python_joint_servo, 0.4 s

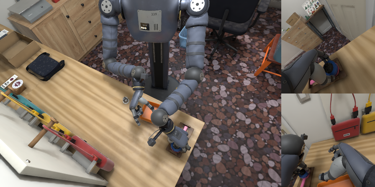R joints 29 8 -52 107 -16 -74 114, 569 60 140, 50 65 -58, 79 -61 0, 57, tips 15 -2 124, 15 96 126, 6 44 74, -10 40 66, -22 39 60. L joints 48 8 -34 65 -7 -104 89, 651 226 43, 1 -1 -100, -32 -95 1, 48, tips 13 -14 124, 24 -77 125, 6 -77 125, -10 -42 56, -22 -42 51. Torso joints 715. Base. Camera 866 192 871, -49 -22 -84, -23 97 -12
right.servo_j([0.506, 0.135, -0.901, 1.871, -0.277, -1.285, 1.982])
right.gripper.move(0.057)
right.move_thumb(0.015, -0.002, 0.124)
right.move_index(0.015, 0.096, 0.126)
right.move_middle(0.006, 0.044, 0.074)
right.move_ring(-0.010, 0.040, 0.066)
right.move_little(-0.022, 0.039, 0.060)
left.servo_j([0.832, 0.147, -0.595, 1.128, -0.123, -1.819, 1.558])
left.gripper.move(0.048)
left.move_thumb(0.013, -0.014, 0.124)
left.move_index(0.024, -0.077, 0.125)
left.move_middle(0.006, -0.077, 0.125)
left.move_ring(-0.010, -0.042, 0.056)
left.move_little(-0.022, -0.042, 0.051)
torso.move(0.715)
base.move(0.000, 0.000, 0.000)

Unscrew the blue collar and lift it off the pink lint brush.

right.servo_j([0.508, 0.134, -0.902, 1.869, -0.276, -1.285, 1.982])
right.move_thumb(0.015, -0.003, 0.125)
right.move_little(-0.021, 0.039, 0.060)
left.servo_j([1.006, -0.025, -0.466, 0.685, -0.218, -1.924, 1.956])
left.gripper.move(0.033)
left.move_thumb(0.018, -0.039, 0.119)
left.move_index(0.023, -0.068, 0.124)
left.move_middle(0.006, -0.066, 0.122)
left.move_ring(-0.010, -0.043, 0.055)
left.move_little(-0.021, -0.041, 0.051)
